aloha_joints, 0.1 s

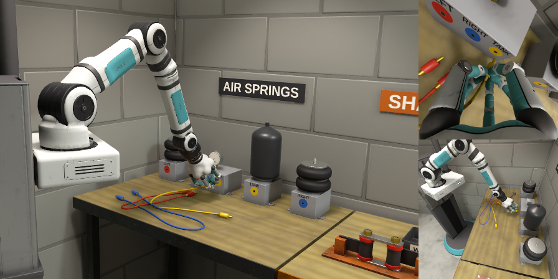R joints -28 54 102 11 -15 101, 658 305 61, 58 25 -77, 16 -97 -19, 11, tips 0 -14 143, 11 -4 142, 7 9 142, -6 14 144, -13 -7 144. Torso joints 823. Base. Camera -171 -1192 591, 47 86 -20, 88 -47 3
[-0.488, 0.934, 1.780, 0.186, -0.266, 1.763, 0.07, 0.000, -0.014, 0.143, 0.011, -0.004, 0.142, 0.007, 0.009, 0.142, -0.006, 0.014, 0.144, -0.013, -0.007, 0.144, 0.823, 0.000, 0.000, 0.000]

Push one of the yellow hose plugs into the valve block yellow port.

[-0.488, 0.936, 1.776, 0.186, -0.265, 1.764, 0.00, 0.000, -0.014, 0.143, 0.010, -0.003, 0.141, 0.006, 0.008, 0.141, -0.005, 0.007, 0.141, -0.008, -0.002, 0.141, 0.823, 0.000, 0.000, 0.000]
